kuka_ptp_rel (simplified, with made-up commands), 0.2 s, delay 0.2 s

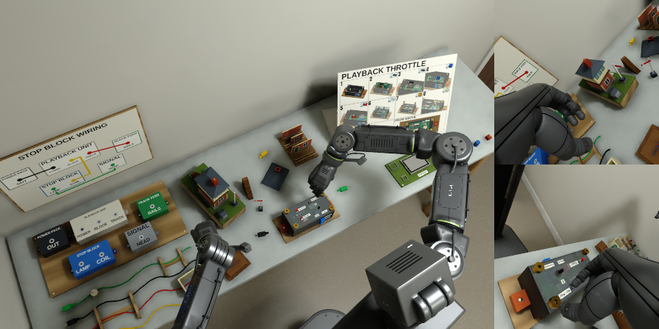R joints 104 61 -113 101 132 -66 -79, 448 -220 957, 1 0 -100, -26 97 0, 14, tips 13 20 104, 13 58 106, 6 36 62, -9 34 55, -18 33 50. L joints 134 54 -124 120 86 -54 48, 498 172 1082, 1 0 -100, -94 34 -1, 24, tips 13 -21 104, 20 -57 105, 5 -58 105, -8 -34 55, -18 -33 50. Torso joints 702. Base. Camera 130 383 2256, 36 -33 -87, -64 -76 2

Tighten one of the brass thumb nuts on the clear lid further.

R: PTP_REL {A1 -1.28, A2 -0.05, A3 0.01, A4 -0.05, A5 -0.50, A6 0.94, A7 -0.54}
L: PTP_REL {A1 0.05, A2 0.00, A3 0.01, A4 0.08, A5 -0.03, A6 -0.04, A7 0.08}
L: GRIP(23.9)
